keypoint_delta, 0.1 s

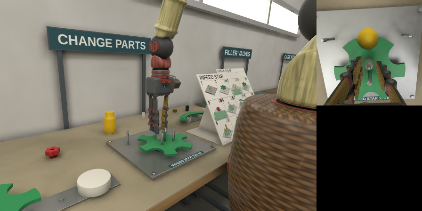R 8 236 667, 0 100 0, 77 0 64, 31. Base. Camera 1140, 1 23 97, 100 -2 0

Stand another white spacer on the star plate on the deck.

R493468530486500496515500504 B500500500
